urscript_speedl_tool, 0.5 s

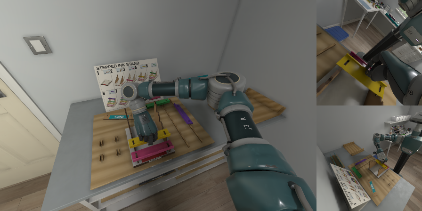R -32 453 315, 3 100 0, 47 -1 -88, 0, tips 15 42 124, 22 56 125, 1 53 124, -10 41 58, -20 38 54. Base. Head -21 40. Camera 559, 0 64 77, 100 0 0

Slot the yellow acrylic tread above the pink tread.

speedl(in_tool([0.002, 0.000, 0.003, 0.00, 0.04, 0.00]), a=5)
rq_move(255)
set_thumb([0.000, 0.000, 0.000])
set_index([0.000, 0.000, 0.000])
set_middle([0.000, 0.000, 0.000])
set_ring([0.000, 0.000, 0.000])
set_little([0.000, 0.000, 0.000])
set_base([0.000, 0.000, 0.000])
set_head([0.00, 0.00])
